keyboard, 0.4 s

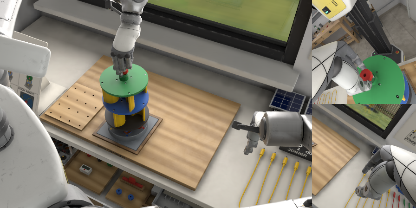R 254 817 648, -17 98 6, 33 0 95, 23, tips 14 24 134, 16 78 136, 7 46 80, -11 43 71. L -109 779 916, 2 100 0, 27 0 96, 14, tips 15 -28 134, 17 -69 135, 7 -47 76, -11 -43 67. Camera 1086, 0 72 70, 100 0 0

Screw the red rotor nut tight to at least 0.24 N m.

R> s1 x1 L> w1 e46 x14 middle 0 0 -3 ring 0 -1 -3
